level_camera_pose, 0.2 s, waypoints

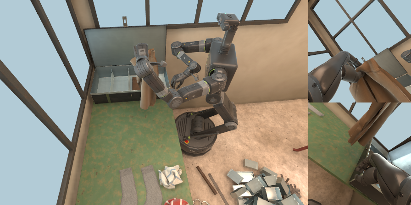R 178 955 953, -17 98 -3, -96 -18 -21, 10, tips 15 34 125, 21 59 126, 4 60 125, -12 60 122, -28 62 109. L -59 547 830, -8 67 74, 8 74 -67, 4, tips 18 -37 124, 22 -56 127, 9 -55 128, -13 -47 122, -27 -49 109. Base. Camera 1933, 0 77 64, 100 0 0
R544739488483598497404482479010t500500500i500500500m500500500r500500500l500500500 L485637457492567574508574433004t500500500i500500500m500500500r500500500l500500500 B500500500

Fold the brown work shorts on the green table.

R545739488483598497404482480010l501500500 L485637457492567574508574434000t503462479i497525488m496516491r500500499
